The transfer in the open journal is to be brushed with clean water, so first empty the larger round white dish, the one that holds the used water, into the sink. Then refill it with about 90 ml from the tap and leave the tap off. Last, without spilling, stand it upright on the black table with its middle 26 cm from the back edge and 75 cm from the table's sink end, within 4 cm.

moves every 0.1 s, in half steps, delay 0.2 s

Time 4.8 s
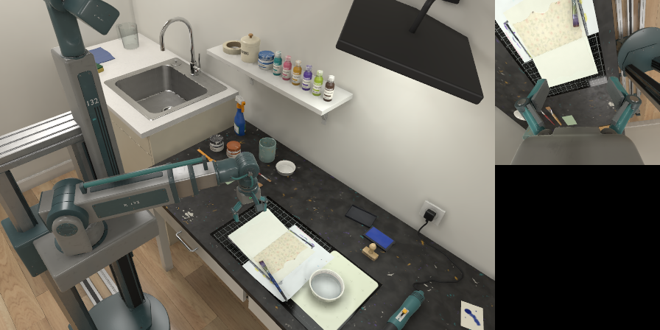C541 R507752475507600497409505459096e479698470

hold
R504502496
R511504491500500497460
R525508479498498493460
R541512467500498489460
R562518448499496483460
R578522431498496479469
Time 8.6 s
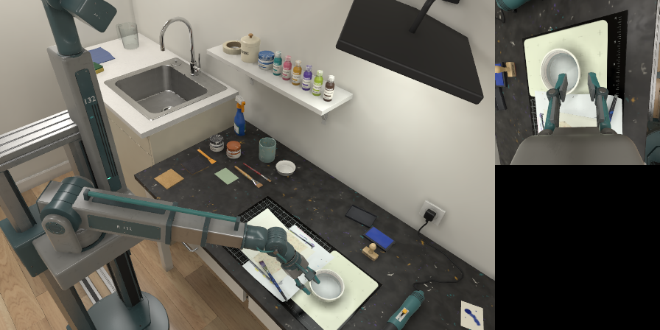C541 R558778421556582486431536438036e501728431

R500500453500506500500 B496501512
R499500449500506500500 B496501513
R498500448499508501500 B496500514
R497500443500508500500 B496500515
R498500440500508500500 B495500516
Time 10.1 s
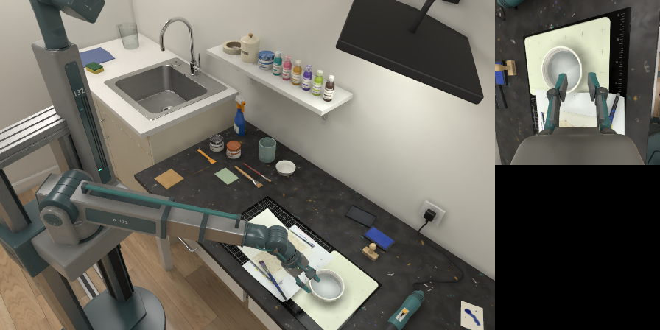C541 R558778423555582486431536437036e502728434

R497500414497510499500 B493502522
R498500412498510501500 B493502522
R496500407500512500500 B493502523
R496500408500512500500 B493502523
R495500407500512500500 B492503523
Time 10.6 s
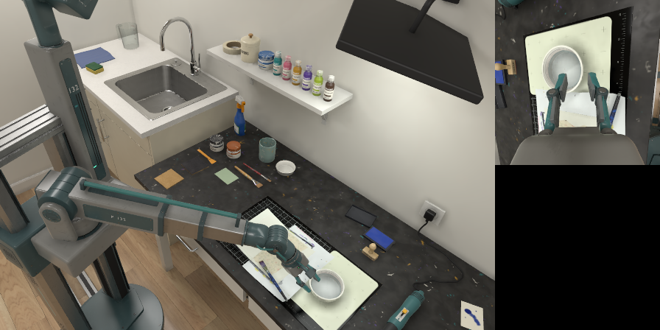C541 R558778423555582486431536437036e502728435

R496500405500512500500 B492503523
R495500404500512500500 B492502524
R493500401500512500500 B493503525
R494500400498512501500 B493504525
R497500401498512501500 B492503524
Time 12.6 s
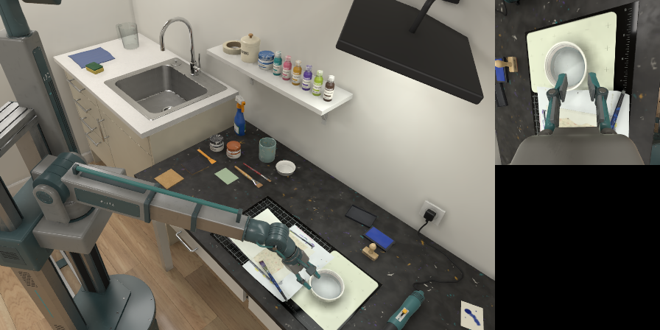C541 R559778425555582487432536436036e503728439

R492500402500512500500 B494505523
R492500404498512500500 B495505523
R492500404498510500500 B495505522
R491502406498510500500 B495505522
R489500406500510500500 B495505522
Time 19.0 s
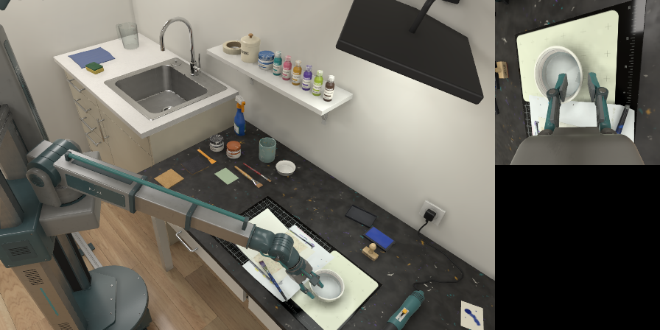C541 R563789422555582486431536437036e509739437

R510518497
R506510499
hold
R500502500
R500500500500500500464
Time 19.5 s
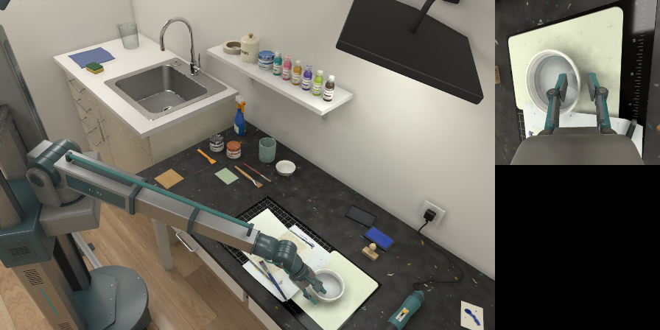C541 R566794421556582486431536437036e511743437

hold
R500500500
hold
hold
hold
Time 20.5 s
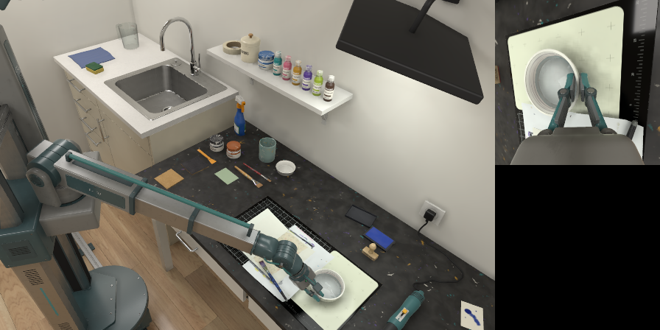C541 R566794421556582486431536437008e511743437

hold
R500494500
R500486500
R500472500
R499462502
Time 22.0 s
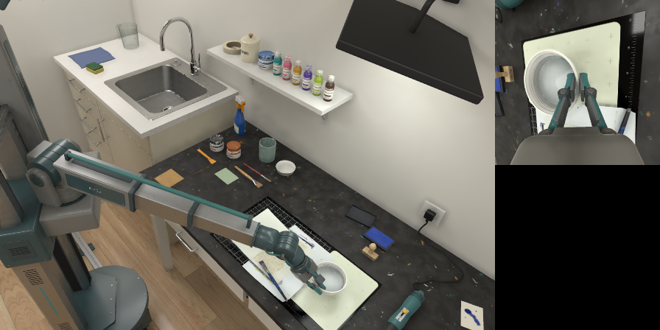C541 R566783421555582486431536437008e511733437

R490490525501498498500
R486486540501494498500
R482482555500492500500
R478478567500492500500
R473474583500490500500
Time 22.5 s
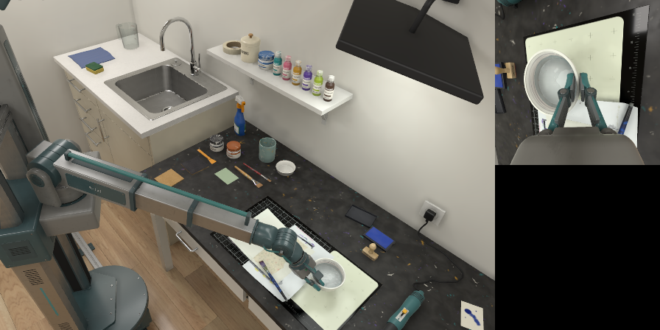C541 R564781426556582487432536436008e508731442

R466470598501488498500
R463464611501486498500
R460462619501486498500
R459460620500484500500
R458460622500484500500
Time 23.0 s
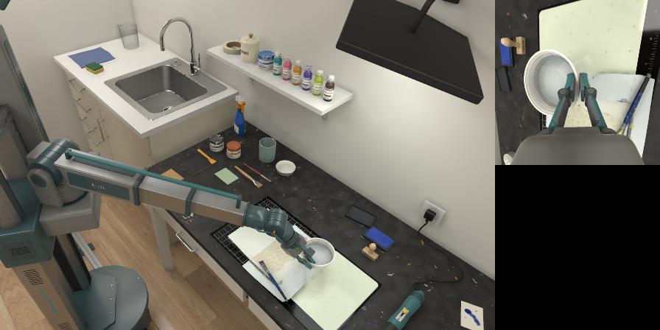C541 R557775447557582492438536430008e500725459

R453458621502484501500
R452458620503484500500
R451458617501484498500
R453458615501484498500
R450458616500484500500
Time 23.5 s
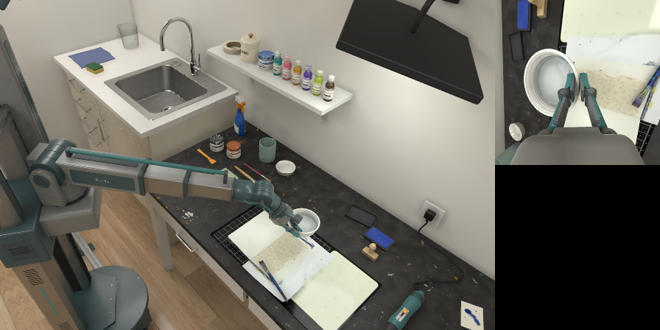C541 R546765477558582499448536422008e489717479

R447458616502482501500
R444460616502482501500
R443462615503482500500
R440464615501482498500
R437468616501480498500
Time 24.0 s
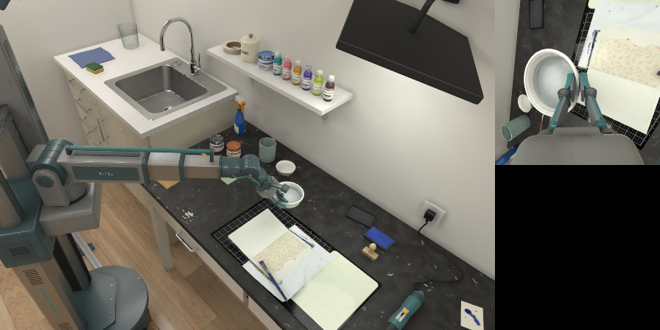C541 R536757501557582506458535417008e477709498

R436472617500480500500
R437476616502480501500
R434478616503480500500
R433480615503478500500
R431482614501478498500
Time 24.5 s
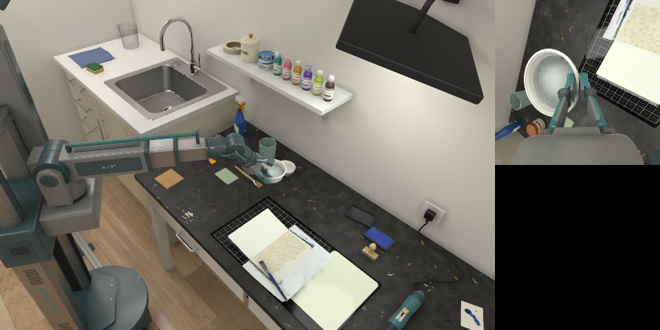C541 R522750527555582514470535411008e464704516

R432482612500478500500
R431482611500480500500
R429482612502478501500
R427482613502478501500
R427484613502478501500
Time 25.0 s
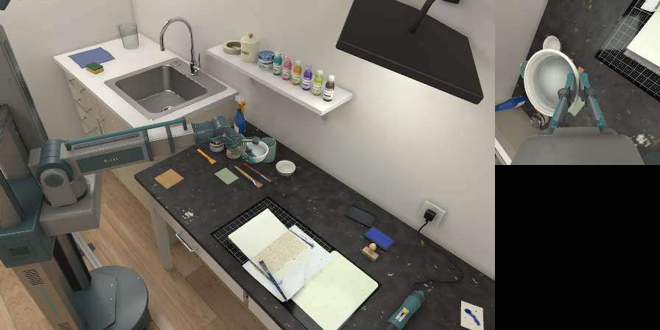C541 R506746553553582523485535408008e452701533

R425486612503478500500
R424488613503478500500
R424490613503476500500
R424492613500476500500
R424496610500476500500
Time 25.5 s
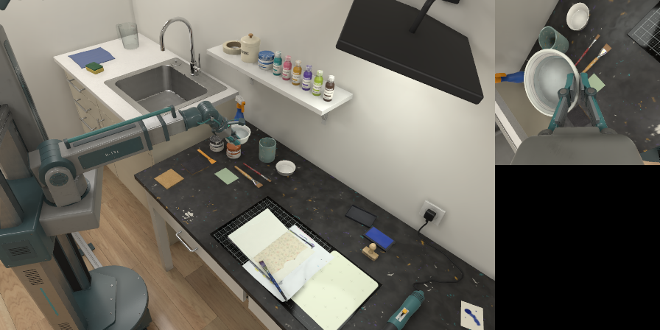C541 R489743578548582532501536407008e439698550

R423498608502478501500
R422498609502478501500
R422498609502478501500
R419498609502478501500
R418500611502478501500
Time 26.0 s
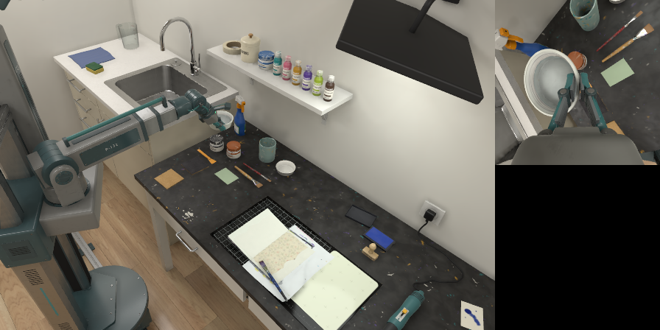C541 R470742606541582540519535408008e428698567

R416500610503478500500
R416500610503478500500
R416500607502478501500
R414502606502478501500
R413502604502478501500
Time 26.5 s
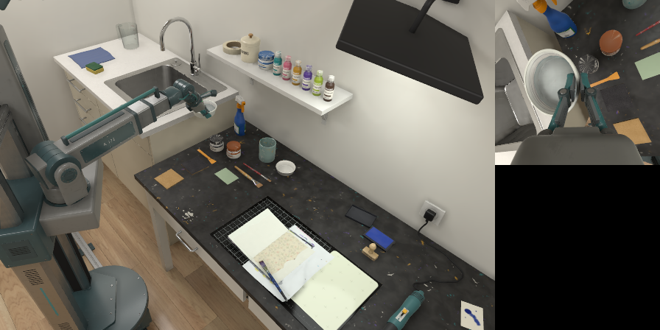C541 R454742628534582546533535412008e417698585

R413502604502480501500
R413502602502480501500
R412504599500480500500
R411504598500480500500
R409504596502480501500
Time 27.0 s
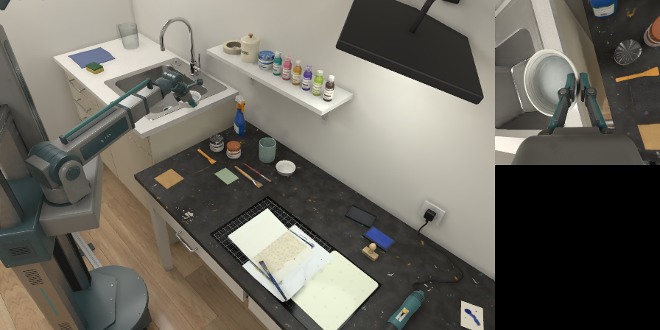C541 R432743654526582551548535420008e405699604

R406506597502482501500
R405506595502482501500
R403506594502482501500
R401504593502482501500
R405504588502482501500
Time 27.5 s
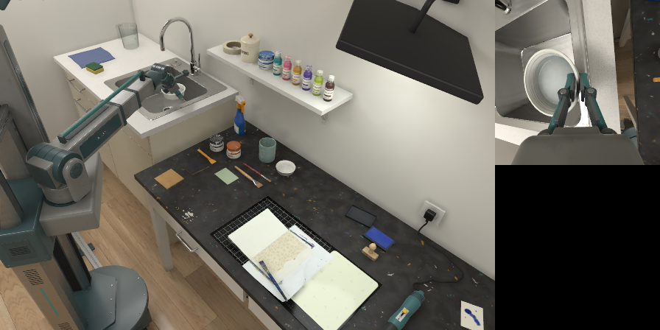C541 R413745674519582554558535426008e392700622

R410502582502484501500
R422502571502486501500
R433502559500488500500
R446502549500490500500
R456500539
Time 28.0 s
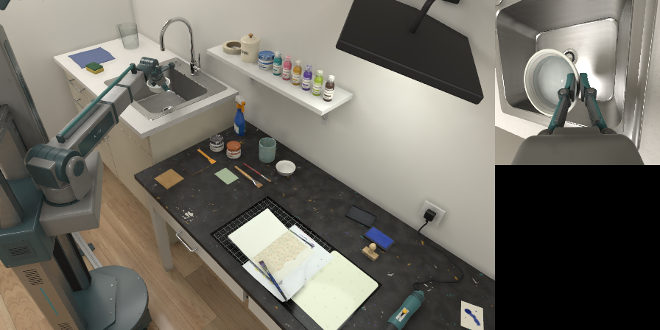C541 R392746694512582556567535435008e379700638

R468500528502494501500
R479498517
R491498508
hold
hold
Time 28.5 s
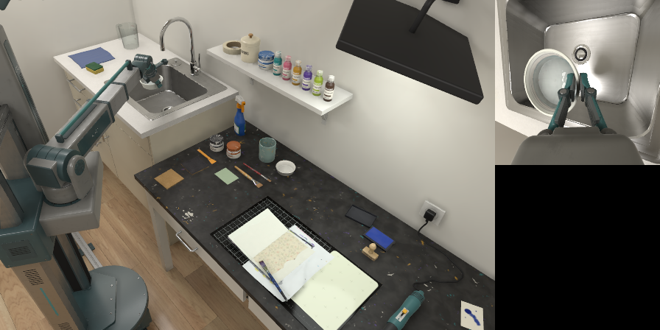C541 R385746700509582557570535437008e374701644

R500500500
hold
hold
hold
hold
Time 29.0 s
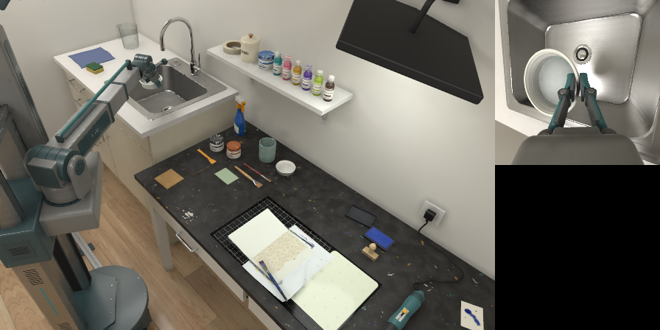C541 R385746701509582557570536438008e374701644

hold
R500498500498500499500
R500496500497500495500
R502494501494500485500
R502492501490500477500
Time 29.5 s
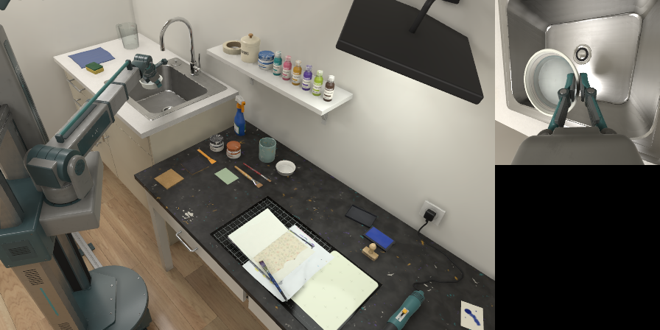C541 R385746700510582556570535437008e374700644

R503490502486500469500
R503490502484502465500
R502490504484502462500
R502488504484500459500
R501488506482500458500
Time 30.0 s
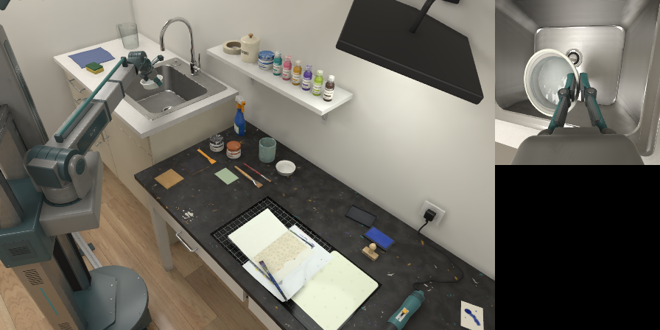C541 R386744701527583548575513435008e365699650

R501488506482500458500
R498490506482500458500
R495490506482502461500
R494490508482502461500
R494492508482500461500
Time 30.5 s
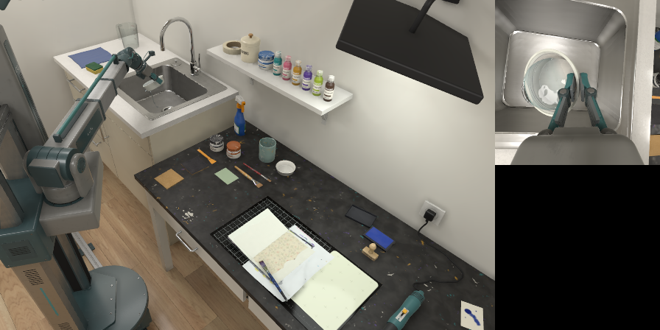C541 R386742702556575535572476435008e352701657

R494494508482500458500
R493494509482500458500
R490494510482500458500
R490496510481500460500
R490498510481502460500
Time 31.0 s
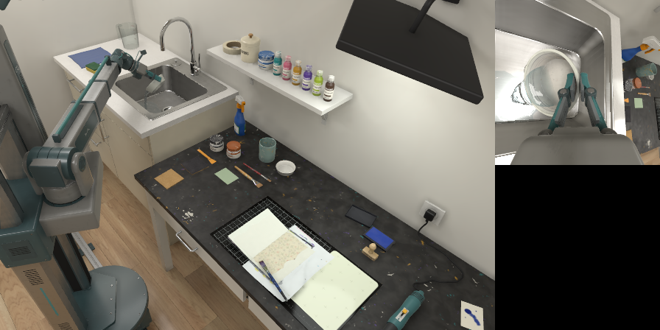C541 R384740704578557526560446441008e340708665

R489500511482502458500
R487500513482500458500
R486502512481500460500
R486502512481500460500
R489504511481502460500
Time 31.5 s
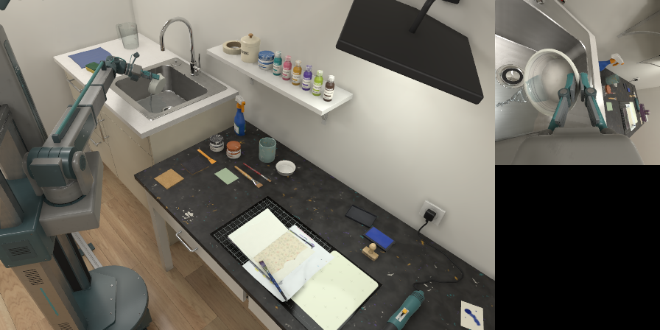C541 R382740707592536519540424449007e330720671

R489506511482502461500
R486506512484500462500
R488504509486500469500
R492504507490500477500
R496502505494500485500
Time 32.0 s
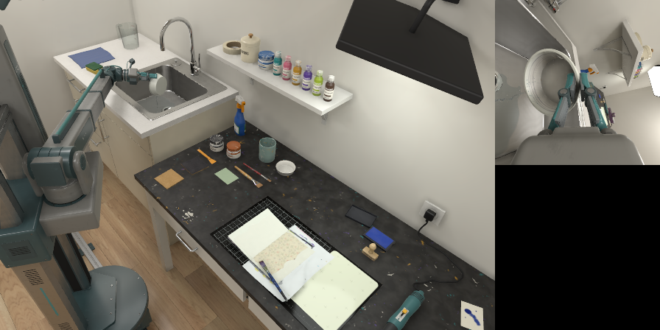C541 R379741709598509515514409461007e325734676

R498502503496500492500
hold
R500502500500500500500
R507504501504500508500
R512508501509500517500
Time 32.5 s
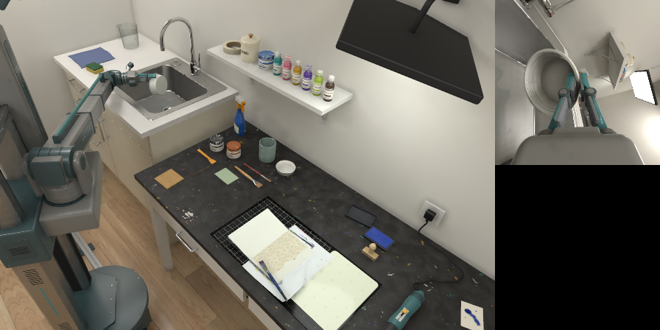C541 R378742710599500515506406465007e324738677

R522512504514500531500
R528518507519500543500
R534524509524500554500
R537530508529502561500
R538534510529502563500
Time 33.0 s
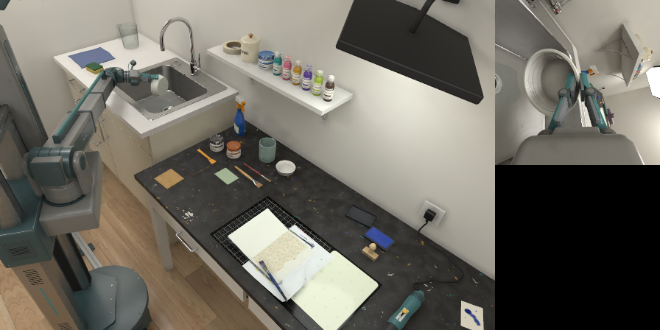C541 R382744711597519516524413456007e330729677

R537538511531500565500
R534540512531500565500
R531542512532500566500
R530546513531500565500
R529548515531500565500
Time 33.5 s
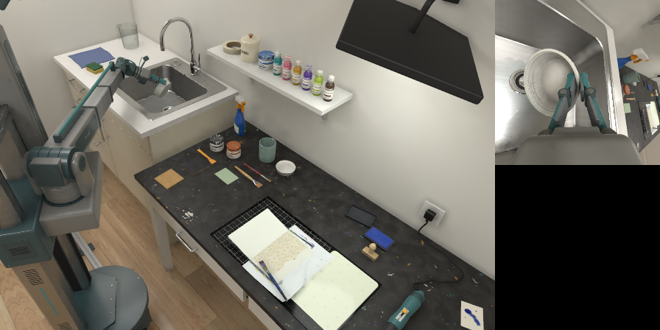C541 R391753713577558524559447439007e348717674

R525548517531500565500
R522550517531500565500
R521552519531502565500
R520556520530502562500
R520562526526502554500
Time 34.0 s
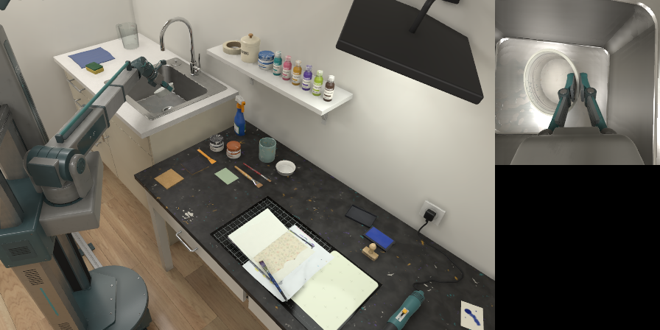C541 R396764717542581541573497432007e371717668

R522572530522500543500
R527584537515500530500
R532590538509502517500
R532592538
R530588533500502503500
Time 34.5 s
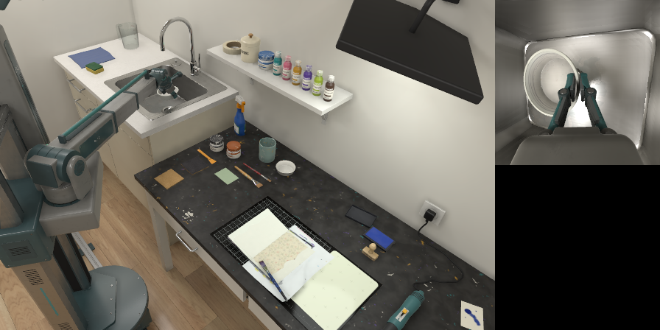C541 R402780724513582555567534434007e389732669

R522576527500502500500
R516564518
R508548509
R503536502
R502522501
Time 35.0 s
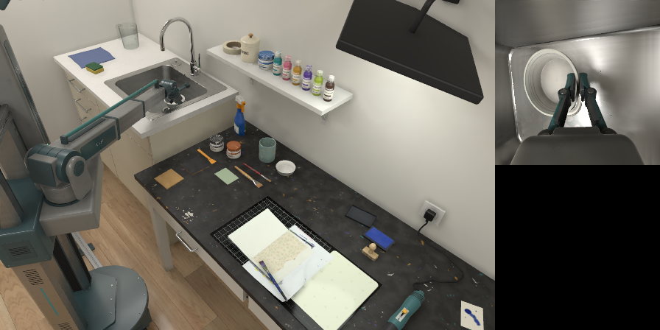C541 R407797730513582556565536433007e393747675

R500512500
R500506500
hold
hold
R500504500500500500529
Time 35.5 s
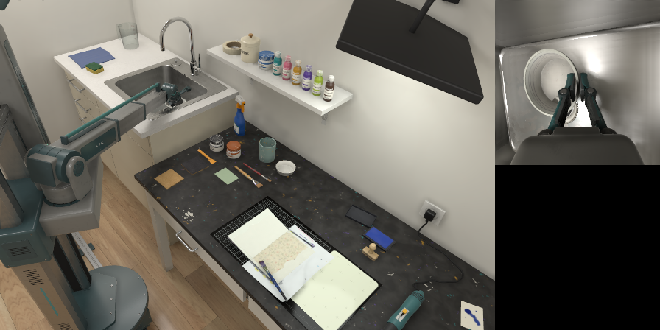C541 R407801730513582556565536433007e393749675

hold
hold
hold
hold
hold
